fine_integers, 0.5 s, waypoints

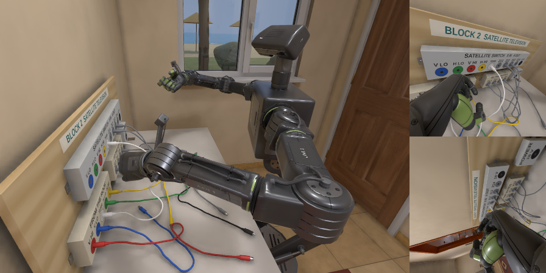R 477 -90 404, -10 86 50, 71 41 -57, 10, tips 17 29 106, 17 64 108, 6 43 74, -10 40 66, -22 39 60. L 470 298 211, 7 -77 -64, -100 -10 0, 10, tips 17 -29 107, 18 -65 108, 6 -44 74, -10 -40 66, -21 -39 60. Base. Camera 244 809 574, 6 -89 -45, -100 -8 3
47723,-9011,40405,-9472,-4964,-6703,960,1728,2919,10625,1748,6436,10820,617,4321,7426,-959,3992,6597,-2167,3935,5959,46965,29768,21071,17937,-16232,8407,979,1746,-2936,10681,1771,-6464,10791,600,-4366,7404,-962,-3974,6555,-2125,-3888,5961,0,0,0

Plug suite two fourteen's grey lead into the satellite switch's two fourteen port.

57520,-10170,29781,-5194,7071,-4046,999,1732,2902,10627,1727,6420,10808,581,4355,7368,-962,3985,6593,-2155,3936,5968,46967,29783,21071,17935,-16235,8411,960,1732,-2959,10700,1770,-6427,10798,582,-4376,7397,-964,-3975,6493,-2080,-3896,5923,-2,-6,1
